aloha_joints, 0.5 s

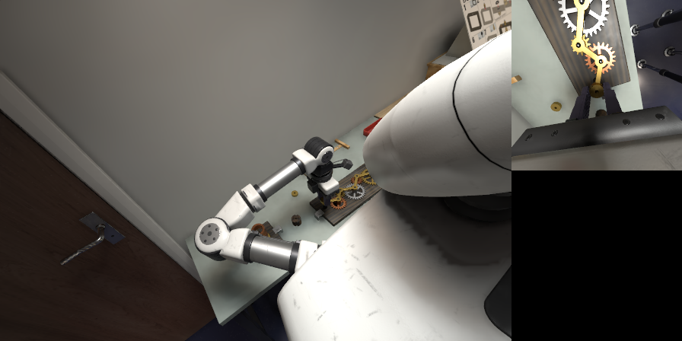R joints -43 92 79 138 80 95 5, 523 -141 67, 0 -1 -100, -98 18 0, 25. Torso joints 507. Base. Camera 148 202 746, 68 -26 -68, -56 -79 -26
[-0.753, 1.608, 1.374, 2.414, 1.396, 1.662, 0.082, 0.22, 0.507, 0.000, 0.000, 0.000]

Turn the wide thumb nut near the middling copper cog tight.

[-0.749, 1.591, 1.355, 2.410, 1.387, 1.686, 1.183, 0.00, 0.502, 0.000, 0.000, 0.000]
